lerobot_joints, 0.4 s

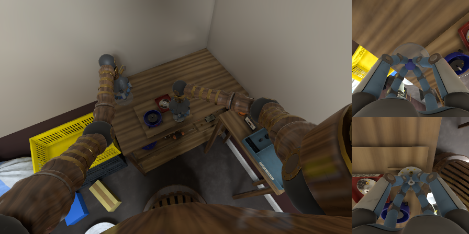R joints 41 48 -100 80 49 -76 -102, 645 -150 44, 0 0 -100, -87 49 0, 15, tips 0 -15 179, 19 0 178, 0 19 178, -15 0 179. L joints -5 39 2 54 -1 -92 112, 813 190 129, 0 0 -100, 31 -95 0, 24, tips 0 21 178, 22 0 178, 0 -23 178, -23 1 178. Torso joints 622. Camera 104 -15 1009, 48 -10 -87, -20 -98 0
{"right_j1.pos": 40.8, "right_j2.pos": 48.3, "right_j3.pos": -100.4, "right_j4.pos": 80.4, "right_j5.pos": 48.9, "right_j6.pos": -75.6, "right_j7.pos": -101.8, "right_grip.pos": 7, "right_thumb_x.pos": 0.0, "right_thumb_y.pos": -15.5, "right_thumb_z.pos": 178.8, "right_index_x.pos": 19.1, "right_index_y.pos": 0.3, "right_index_z.pos": 178.4, "right_middle_x.pos": 0.3, "right_middle_y.pos": 18.6, "right_middle_z.pos": 178.5, "right_ring_x.pos": -15.1, "right_ring_y.pos": 0.2, "right_ring_z.pos": 178.7, "left_j1.pos": -4.6, "left_j2.pos": 39.0, "left_j3.pos": 1.5, "left_j4.pos": 53.6, "left_j5.pos": -0.7, "left_j6.pos": -92.3, "left_j7.pos": 111.6, "left_grip.pos": 12, "left_thumb_x.pos": 0.0, "left_thumb_y.pos": 21.3, "left_thumb_z.pos": 177.6, "left_index_x.pos": 21.9, "left_index_y.pos": 0.3, "left_index_z.pos": 178.0, "left_middle_x.pos": 0.2, "left_middle_y.pos": -22.5, "left_middle_z.pos": 177.9, "left_ring_x.pos": -22.7, "left_ring_y.pos": 0.6, "left_ring_z.pos": 177.6, "t1.pos": 622.3}

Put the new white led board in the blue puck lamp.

{"right_j1.pos": 41.0, "right_j2.pos": 48.6, "right_j3.pos": -100.4, "right_j4.pos": 81.1, "right_j5.pos": 49.1, "right_j6.pos": -76.1, "right_j7.pos": -101.6, "right_grip.pos": 0, "right_thumb_x.pos": 0.0, "right_thumb_y.pos": -7.2, "right_thumb_z.pos": 174.4, "right_index_x.pos": 7.9, "right_index_y.pos": 0.3, "right_index_z.pos": 172.9, "right_middle_x.pos": 0.2, "right_middle_y.pos": 6.5, "right_middle_z.pos": 172.4, "right_ring_x.pos": -3.0, "right_ring_y.pos": 0.4, "right_ring_z.pos": 172.6, "left_j1.pos": -4.6, "left_j2.pos": 39.0, "left_j3.pos": 1.5, "left_j4.pos": 53.7, "left_j5.pos": -0.7, "left_j6.pos": -92.4, "left_j7.pos": 111.6, "left_grip.pos": 5, "left_thumb_x.pos": -1.0, "left_thumb_y.pos": 11.5, "left_thumb_z.pos": 172.6, "left_index_x.pos": 12.0, "left_index_y.pos": -0.2, "left_index_z.pos": 173.4, "left_middle_x.pos": 0.8, "left_middle_y.pos": -9.5, "left_middle_z.pos": 171.0, "left_ring_x.pos": -14.8, "left_ring_y.pos": 0.8, "left_ring_z.pos": 173.6, "t1.pos": 622.4}
